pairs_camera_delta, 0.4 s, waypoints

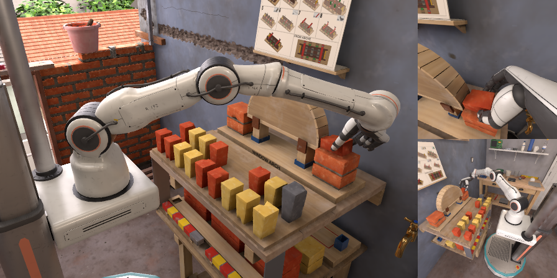R 450 14 1120, -30 55 78, 82 -28 51, 50, tips 21 30 176, 33 101 178, 9 101 178, -14 61 79, -31 60 72. Base. Camera 709, -1 -89 -46

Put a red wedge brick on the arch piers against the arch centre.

position x=-4 y=+1 z=+6 rotation rx=+0.1 ry=+0.0 rz=+0.0 grip=-15 thumb thumb_x=+3 thumb_y=+32 thumb_z=-8 index index_x=-2 index_y=-17 index_z=-4 middle middle_x=+0 middle_y=-15 middle_z=-5 ring ring_x=+0 ring_y=+0 ring_z=+0 little little_x=+1 little_y=+0 little_z=+0 | base forward=+0 left=+0 turn_left=+0.0
